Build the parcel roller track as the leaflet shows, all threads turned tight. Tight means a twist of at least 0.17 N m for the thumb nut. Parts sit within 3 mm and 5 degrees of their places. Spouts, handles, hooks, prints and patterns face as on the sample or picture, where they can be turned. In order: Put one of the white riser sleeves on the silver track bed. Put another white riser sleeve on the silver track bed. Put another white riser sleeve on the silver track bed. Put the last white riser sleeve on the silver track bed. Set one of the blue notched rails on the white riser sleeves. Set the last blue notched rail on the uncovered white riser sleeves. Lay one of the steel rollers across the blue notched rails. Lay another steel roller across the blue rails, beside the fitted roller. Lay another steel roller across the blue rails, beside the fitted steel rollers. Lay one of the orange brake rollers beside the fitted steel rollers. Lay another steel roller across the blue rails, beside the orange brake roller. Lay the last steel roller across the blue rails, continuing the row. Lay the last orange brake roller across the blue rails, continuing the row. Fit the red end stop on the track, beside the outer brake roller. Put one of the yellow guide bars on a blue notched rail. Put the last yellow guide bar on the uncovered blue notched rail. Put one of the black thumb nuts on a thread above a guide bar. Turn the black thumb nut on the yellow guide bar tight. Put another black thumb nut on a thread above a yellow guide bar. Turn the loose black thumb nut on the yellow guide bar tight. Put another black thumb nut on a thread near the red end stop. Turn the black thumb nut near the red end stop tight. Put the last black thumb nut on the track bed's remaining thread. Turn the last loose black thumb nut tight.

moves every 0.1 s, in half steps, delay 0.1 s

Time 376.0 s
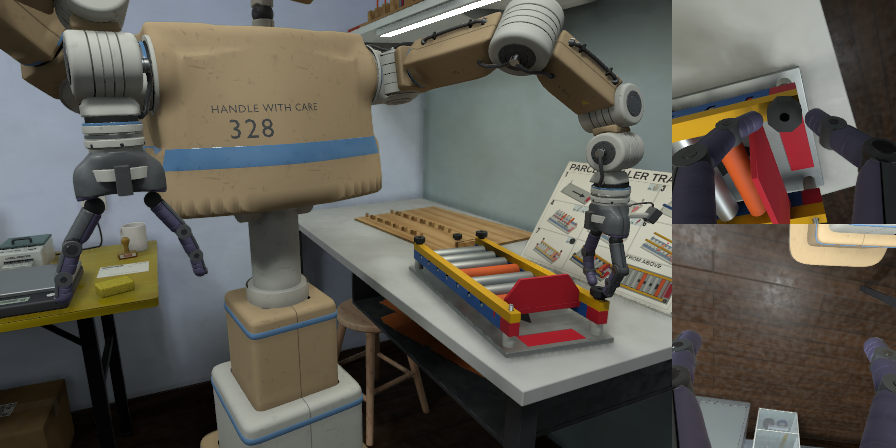C514 R440543376500600500587500549126t500426646i500574647e393446368 L617577444501600500510500400033t500525646i500475647e573472440

L498496500500392500500e498508496
L498498502500392500500
L500498502500390500500e502500502
L498498502500394500500
L498496502500394500500e502500502
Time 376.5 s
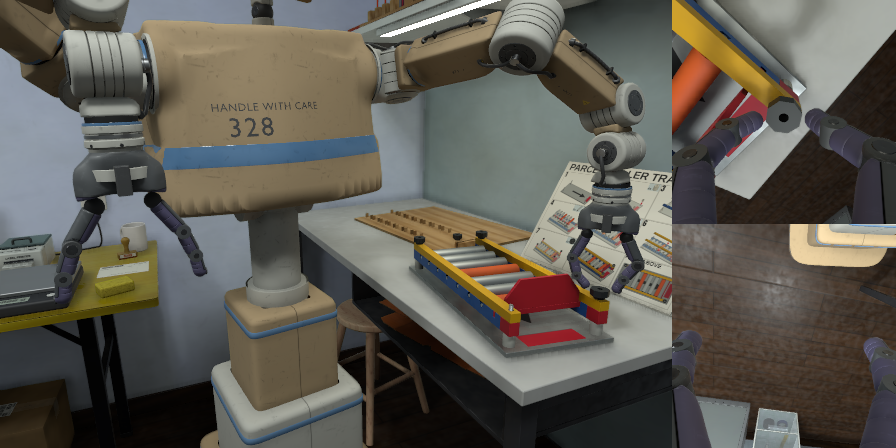C514 R440543376500600500587500549126t500426646i500574647e393446368 L617577443501600501589500454033t500525646i500475647e573472440

L498496502500394500500e502506500
L498498502500394500500e504506502
L498498500500392500500e506506503
L500498502500392500500e504506502
L498498502500390500500e507500505
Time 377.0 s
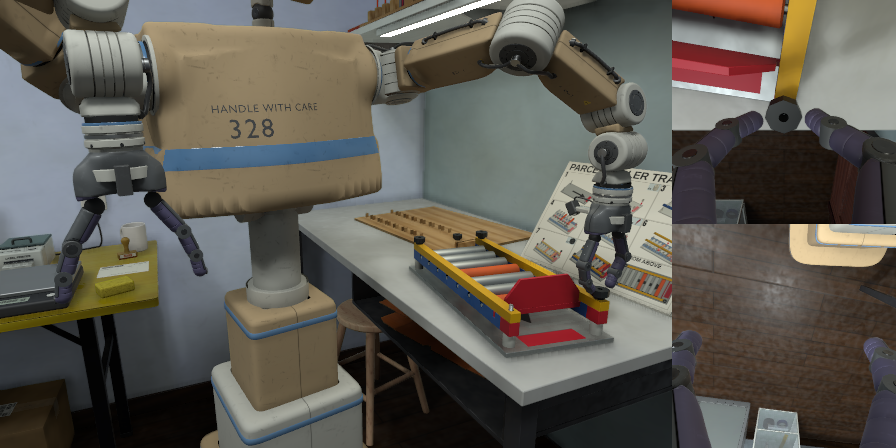C514 R440543376500600500587500549126t500426646i500574647e393446368 L617577443500600501587500549033t500525646i500475647e574472440

L498496502498394500500e507500505
L498498502498396500500
L498508502500420500500
L498514502500450500500t500495500i500505500
L498510502500468500500
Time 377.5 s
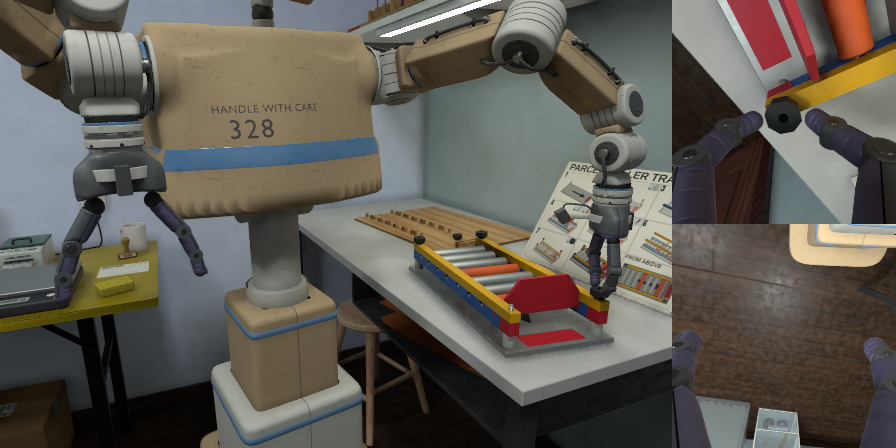C514 R440543376500600500587500549126t500426646i500574647e393446368 L617578443499600500514500599033t500525646i500475647e575471442

L498502502500482500500t500495500i500505500
L498496502500496500500t500499500i500501500
L498496502500514500500t500490497i500515495
L498498502500552500500t500481492i500528487
L498498502500588500500t500474488i500537480
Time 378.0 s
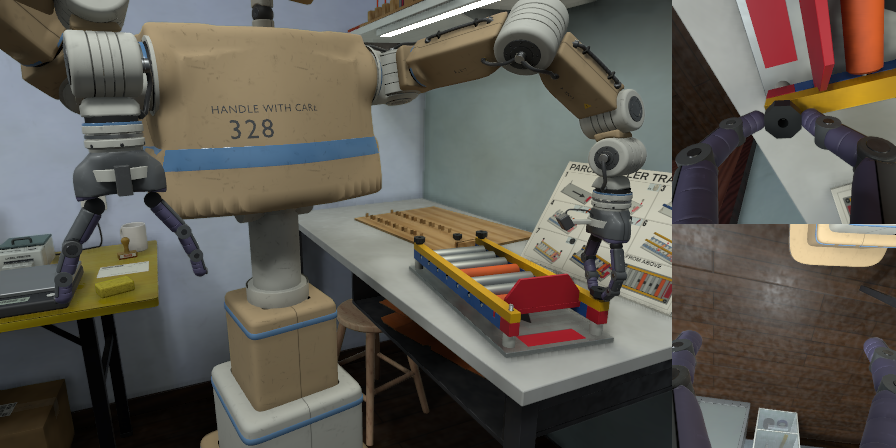C514 R440543376500600500587500549126t500426646i500574647e393446368 L617579443499600500502500600026t500521646i500479647e576472442

L498496502500602500500t500476488
L498496502500606500500t500475488i500537480
L498496502500604500500i500537481
L498496502500606500500
L498496502500606500500
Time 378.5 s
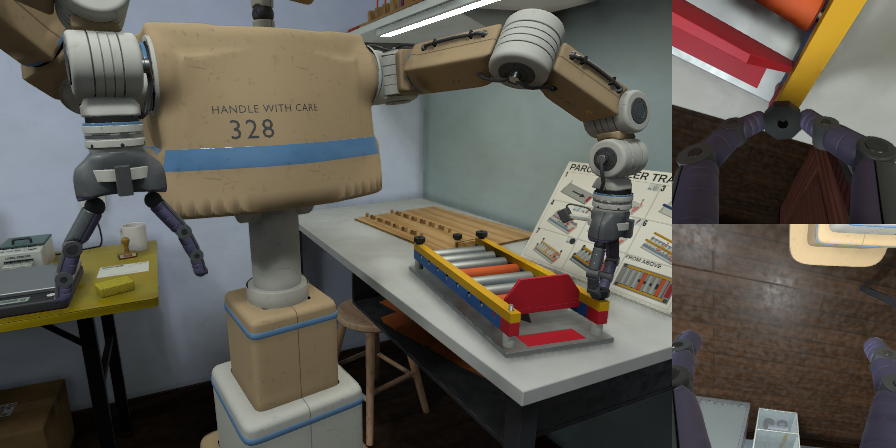C514 R440543376500600500587500549126t500426646i500574647e393446368 L617579443499600501580500560022t500519645i500480646e573478439

L498496502500606500500
L496496502500604500500
L496496502500606500500
L498496502500608500500
L498496502500606500500e496512498
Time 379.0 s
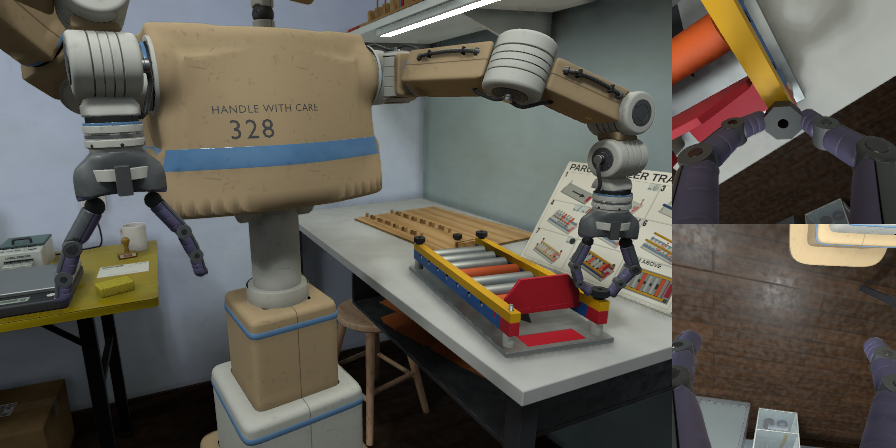C514 R440543376500600500587500549126t500426646i500574647e393446368 L617580443500600502594500467022t500519645i500480646e570484437

L496496504498606500500
L498496504498606500500e500500502
L498496504500606498500e498498498
L498496504500606498500e502494500
L498494504500608500500
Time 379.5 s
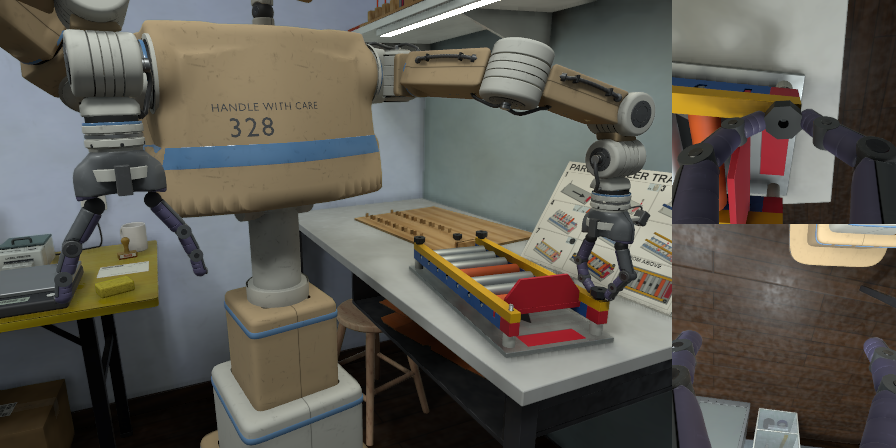C514 R440543376500600500587500549126t500426646i500574647e393446368 L617580443501600500524500403022t500519645i500480646e568486436

L498496504500606500500e502502502
L498496504500606500500
L498494504500606500500e500508502
L500496504500606500500e507490505
L500496504500604500500e509488505
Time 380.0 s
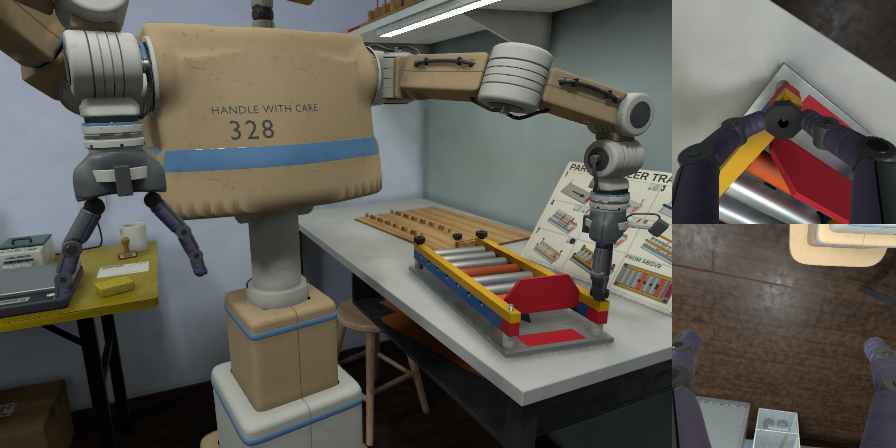C514 R440543376500600500587500549126t500426646i500574647e393446368 L617580443501600499432500427022t500519646i500480646e568488436

L500494504500606498500e508486503
L500494504500608498500
L500494504500608500500e506500503
L500494502500606500500e504500504
L500494502500604500500e504498504
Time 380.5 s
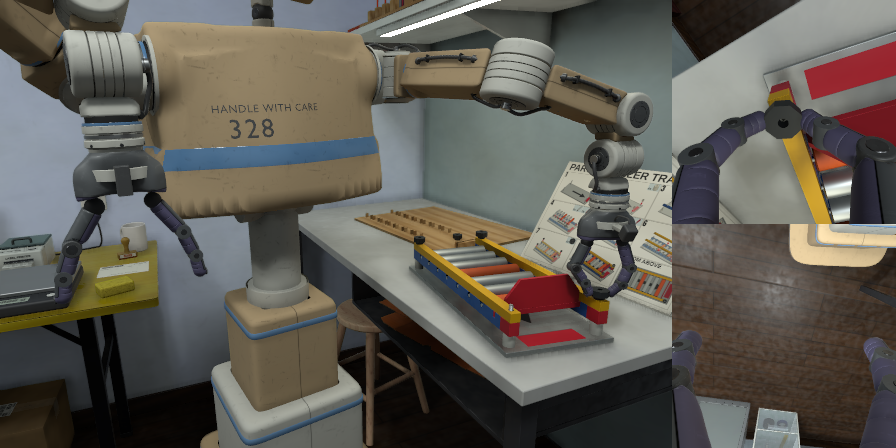C514 R440543376500600500587500549126t500426646i500574647e393446368 L616580443500600499401500517022t500519645i500480646e569486437

L500494502500600500500
L500494502500564500500
hold
hold
hold
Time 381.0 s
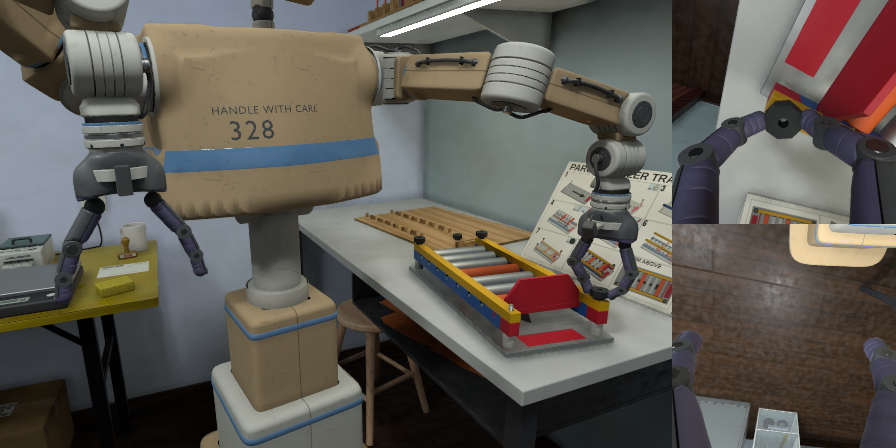C514 R440543376500600500587500549126t500426646i500574647e393446368 L617580443499600499433500574022t500519645i500480646e570488437

L500494502500496500500t500487495i500520492
L500494502500492500500t500501500i500501500
L498486502500480500500t500502500i500498500
L498480502500462500500t500503500i500496500e502478500
L498484502500434500500e506474501
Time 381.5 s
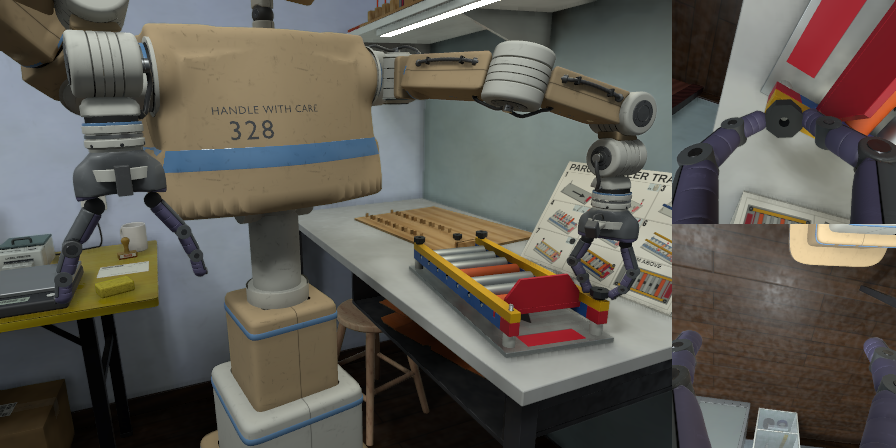C514 R440543376500600500587500549126t500426646i500574647e393446368 L617579443499600499428500569026t500522646i500479647e570487437

L496492502500408500500e504476502
L498496502500396500500t500501500i500498500e506476503
L498498502500392500500t500501500
L498498500500394500500t500502500
L496498502500392500500
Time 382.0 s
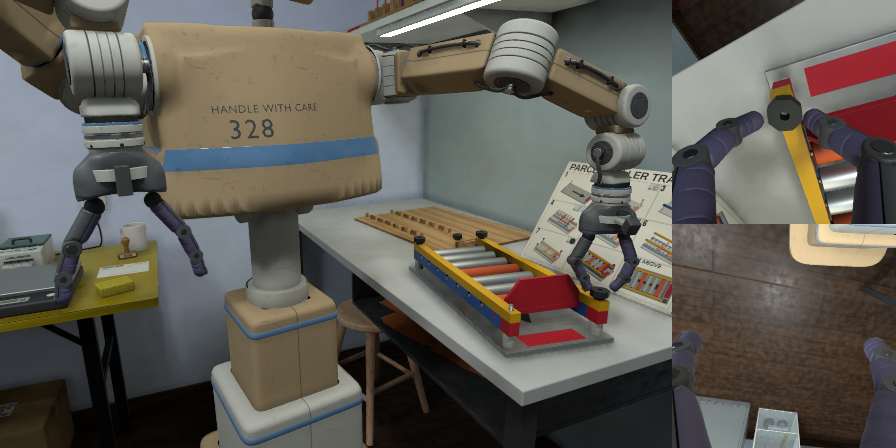C514 R440543376500600500587500549126t500426646i500574647e393446368 L617577443500600499400500495032t500524646i500476647e571480437

L498496502500392500500t500501500e507474505
L498496502500394500500
L498498502500394500500
L498498502500392498500
L500496500500390498500
